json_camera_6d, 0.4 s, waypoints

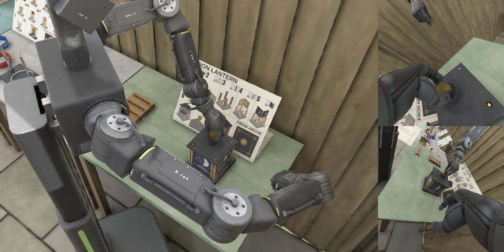R 278 207 1093, -1 64 77, -44 -69 57, 18, tips 12 17 105, 13 61 105, 5 36 62, -8 33 55, -18 33 50. L 92 33 1321, -1 64 77, -80 -46 38, 24, tips 12 -21 104, 20 -57 106, 5 -57 105, -8 -34 51, -17 -33 46. Base. Camera 2020, 1 -65 -76
{"right": {"position": [0.278, 0.207, 1.093], "rotation": [-0.897, 0.333, -0.289, -0.441, -0.690, 0.574], "gripper": 0.018, "thumb": [0.012, 0.017, 0.105], "index": [0.013, 0.061, 0.105], "middle": [0.005, 0.036, 0.062], "ring": [-0.008, 0.033, 0.055], "little": [-0.018, 0.033, 0.050]}, "left": {"position": [0.092, 0.033, 1.321], "rotation": [-0.597, 0.612, -0.518, -0.802, -0.461, 0.380], "gripper": 0.024, "thumb": [0.012, -0.021, 0.104], "index": [0.020, -0.057, 0.106], "middle": [0.005, -0.057, 0.105], "ring": [-0.008, -0.034, 0.051], "little": [-0.017, -0.033, 0.046]}, "base": [0.000, 0.000, 0.000]}

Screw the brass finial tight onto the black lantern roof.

{"right": {"position": [0.278, 0.208, 1.092], "rotation": [-0.897, 0.333, -0.289, -0.441, -0.689, 0.575], "gripper": 0.018, "thumb": [0.013, 0.017, 0.105], "index": [0.013, 0.061, 0.105], "middle": [0.005, 0.036, 0.062], "ring": [-0.008, 0.033, 0.055], "little": [-0.018, 0.033, 0.050]}, "left": {"position": [0.091, 0.031, 1.320], "rotation": [-0.995, -0.082, 0.053, 0.097, -0.758, 0.645], "gripper": 0.009, "thumb": [0.013, -0.032, 0.101], "index": [0.019, -0.050, 0.104], "middle": [0.005, -0.052, 0.103], "ring": [-0.008, -0.034, 0.049], "little": [-0.017, -0.033, 0.044]}, "base": [0.000, 0.000, 0.000]}
